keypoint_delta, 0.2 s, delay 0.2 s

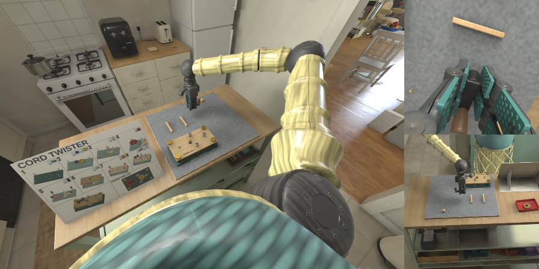R -65 577 722, 0 100 1, -50 -1 87, 18. Base. Head -36 50. Camera 1594, 0 76 65, 100 0 0

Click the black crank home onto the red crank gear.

R482477406491499513509499482 B500500500
